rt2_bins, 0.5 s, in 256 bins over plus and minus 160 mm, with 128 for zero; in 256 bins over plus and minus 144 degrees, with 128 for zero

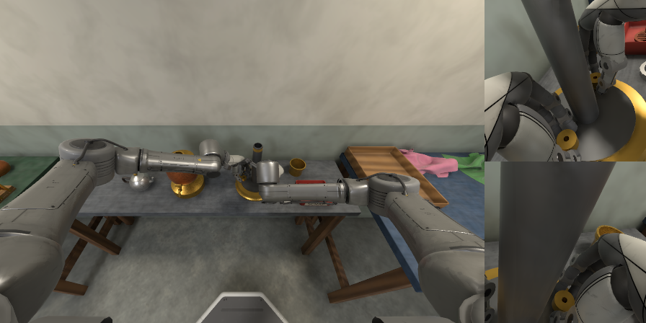R 636 -114 54, 19 19 -96, 70 -71 0, 20, tips 16 34 134, 26 69 135, 6 72 136, -11 64 131. L 637 -5 55, -19 -19 -96, -70 71 0, 20, tips 16 -34 134, 26 -70 136, 6 -70 135, -11 -64 131. Base. Head 0 46. Camera 138 0 685, 69 0 -72, 0 -100 0

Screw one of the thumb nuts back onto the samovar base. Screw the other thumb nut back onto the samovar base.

0 128 127 128 128 128 170 190 127 125 128 128 133 128 128 130 128 128 130 128 127 125 128 128 128 170 180 127 132 128 128 123 128 128 125 128 128 120 128 128 128 128 128 128
